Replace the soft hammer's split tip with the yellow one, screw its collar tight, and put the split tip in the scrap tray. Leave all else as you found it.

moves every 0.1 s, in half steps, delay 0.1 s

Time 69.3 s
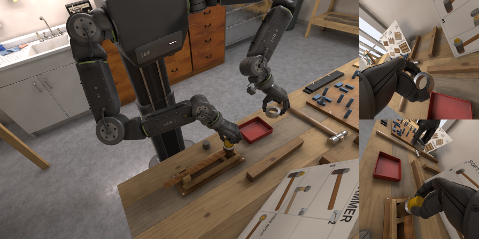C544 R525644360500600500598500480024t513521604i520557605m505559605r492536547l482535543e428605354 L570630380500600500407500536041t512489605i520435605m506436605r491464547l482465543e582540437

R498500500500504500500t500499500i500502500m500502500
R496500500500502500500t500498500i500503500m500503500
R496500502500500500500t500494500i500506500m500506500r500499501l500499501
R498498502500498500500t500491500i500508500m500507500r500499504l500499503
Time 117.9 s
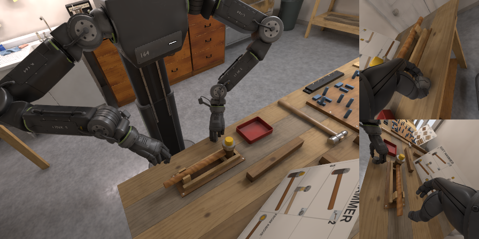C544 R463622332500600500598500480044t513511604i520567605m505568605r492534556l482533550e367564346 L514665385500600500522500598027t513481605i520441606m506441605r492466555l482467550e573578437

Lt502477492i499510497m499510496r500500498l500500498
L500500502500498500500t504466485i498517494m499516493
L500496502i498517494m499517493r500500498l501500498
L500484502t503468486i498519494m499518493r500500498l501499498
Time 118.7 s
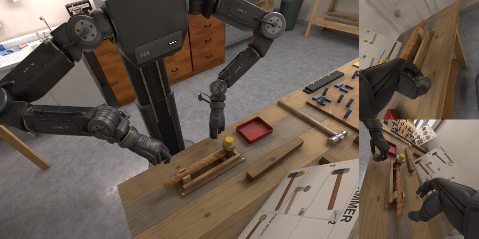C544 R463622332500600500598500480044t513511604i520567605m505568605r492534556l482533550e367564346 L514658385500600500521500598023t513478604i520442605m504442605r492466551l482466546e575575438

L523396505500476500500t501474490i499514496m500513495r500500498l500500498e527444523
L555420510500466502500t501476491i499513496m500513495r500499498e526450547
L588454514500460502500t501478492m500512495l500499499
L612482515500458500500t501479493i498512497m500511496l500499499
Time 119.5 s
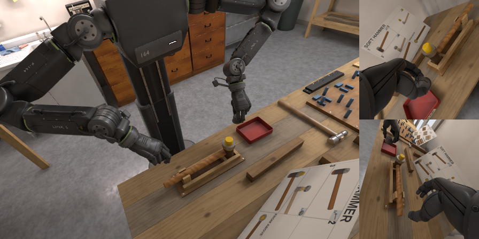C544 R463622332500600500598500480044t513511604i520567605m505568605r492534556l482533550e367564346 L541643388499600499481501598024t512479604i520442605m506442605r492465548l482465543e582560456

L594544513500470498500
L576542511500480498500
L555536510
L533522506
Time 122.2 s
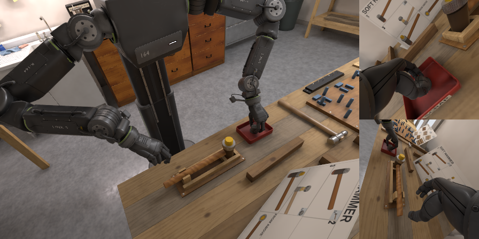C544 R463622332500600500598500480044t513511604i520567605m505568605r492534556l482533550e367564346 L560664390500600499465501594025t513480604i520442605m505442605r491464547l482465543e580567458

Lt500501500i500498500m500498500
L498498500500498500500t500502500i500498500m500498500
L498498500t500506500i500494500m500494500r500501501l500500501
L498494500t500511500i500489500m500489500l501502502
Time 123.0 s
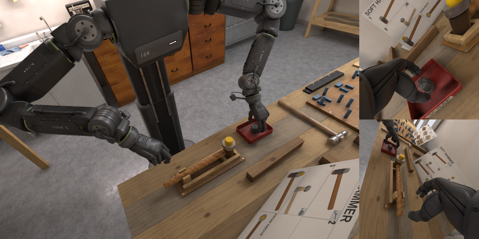C544 R463622332500600500598500480044t513511604i520567605m505568605r492534556l482533550e367564346 L560660390500600500464500593053t513494605i520427605m506427605r491466551l482467546e581566459

L495416527l501500501
L490416550r500500502l500500501
L486422570l500500501
L485432580r500500502l500500501
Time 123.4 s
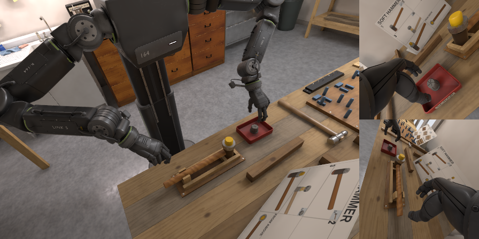C544 R463622332500600500598500480044t513511604i520567605m505568605r492534556l482533550e367564346 L559646395500600499464501593054t513494605i520427605m506427605r491466553l482467548e582558468

L485446576l500500501
L487458564r500500502l500500501
L491474541l500500501
hold
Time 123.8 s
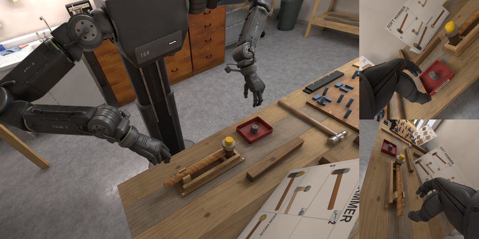C544 R463622332500600500598500480044t513511604i520567605m505568605r492534556l482533550e367564346 L557636407500600499464501593054t513494605i520427605m506427605r491466555l482467549e578551484

Ll501500501
hold
hold
hold
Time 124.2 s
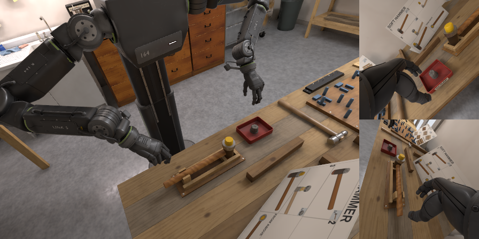C544 R463622332500600500598500480044t513511604i520567605m505568605r492534556l482533550e367565346 L557636409500600500464500593054t513494605i520427605m506427605r491466556l482467550e577550487

hold
hold
hold
hold
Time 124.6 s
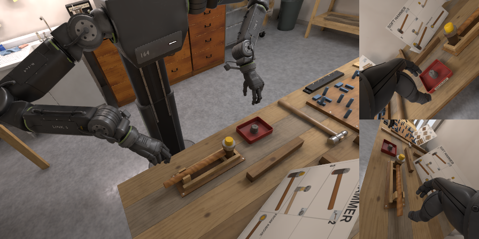C544 R463622332500600500598500480044t513511604i520567605m505568605r492534556l482533550e367564346 L557636409500600500464500593054t513494605i520427605m506427605r491466556l482467550e577550487

hold
hold
hold
hold
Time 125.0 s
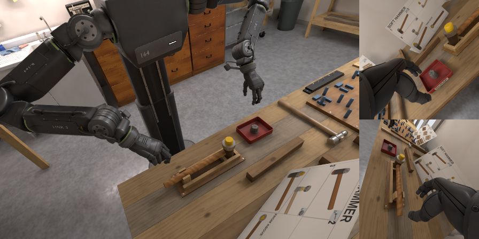C544 R463622332500600500598500480044t513511604i520567605m505568605r492534556l482533550e367564346 L557636409500600500464500593054t513494605i520427605m506427605r491466556l482467550e577550487

hold
hold
hold
hold
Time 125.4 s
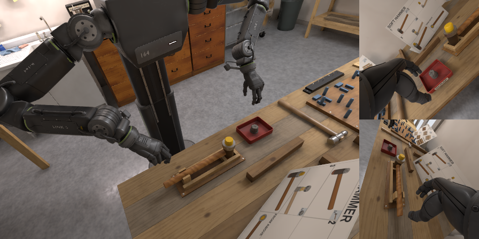C544 R463622332500600500598500480044t513511604i520567605m505568605r492534556l482533550e367564346 L557636409500600500464500593054t513494605i520427605m506427605r491466556l482467550e577550487

done
